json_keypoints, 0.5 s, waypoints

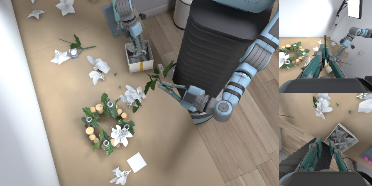R 271 -333 237, 9 28 -96, -33 -89 -30, 24. L 476 -135 371, -16 -97 -20, -87 4 49, 2. Camera 869 -63 1230, -35 -16 -92, -39 92 -1
{"right": {"points": [260.2, -366.8, 351.2, 278.4, -313.2, 243.1, 263.6, -352.7, 230.1]}, "left": {"points": [495.0, -18.4, 394.8, 466.5, -134.1, 376.4, 486.0, -135.0, 365.5]}}

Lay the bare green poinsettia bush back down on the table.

{"right": {"points": [301.8, -353.6, 377.7, 318.8, -290.9, 274.4, 328.9, -331.6, 260.8]}, "left": {"points": [495.1, -18.4, 394.7, 467.4, -134.0, 375.9, 485.2, -134.9, 366.0]}}
